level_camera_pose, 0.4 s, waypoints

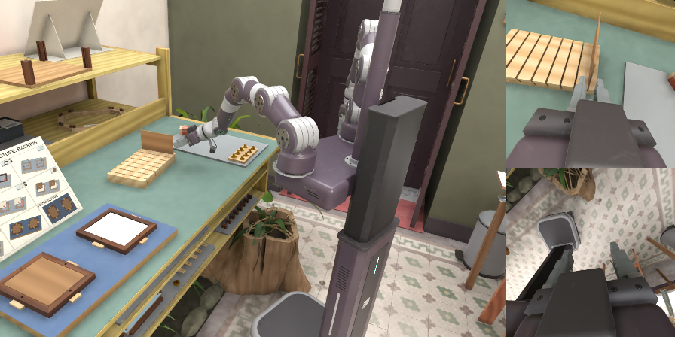R 457 614 1598, 0 100 1, 70 -1 71, 71. L -285 692 1528, -83 51 22, 27 2 96, 19. Base. Camera 786, 3 46 89, 100 -6 0
R614654649500600501570499571071 L429673632417551522527502596019 B500500500

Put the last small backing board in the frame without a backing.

R614654650500600501570499571071 L423675634417551522527502596019
